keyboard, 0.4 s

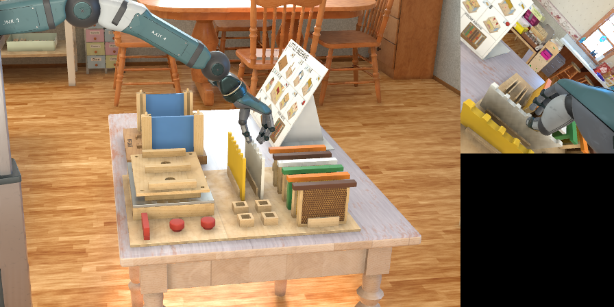R 80 659 1777, 0 100 0, 98 0 19, 14, tips 15 33 124, 24 61 125, 6 62 125. Base. Camera 804, 1 37 93, 100 -2 0

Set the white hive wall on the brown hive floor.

> f19 thumb -1 -5 1 index 1 4 1 middle 0 3 2
